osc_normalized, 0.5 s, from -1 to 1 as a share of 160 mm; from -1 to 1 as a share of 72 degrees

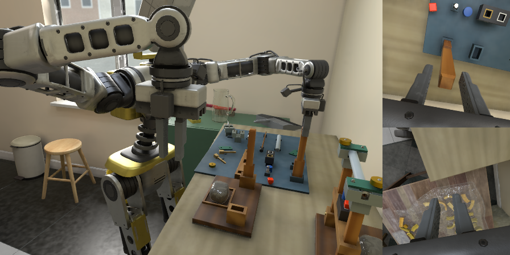R 401 -330 323, 0 0 -100, 95 30 0, 20. L 481 278 207, 0 0 -100, -31 95 0, 41. Base. Camera 696 -662 532, -57 75 -34, 79 61 2

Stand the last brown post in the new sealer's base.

[0.000, 0.000, 0.000, 0.000, 0.000, 0.000, 0.64, 0.000, 0.000, -0.069, 0.000, 0.000, 0.000, 0.25, 0.000, 0.000, 0.000]
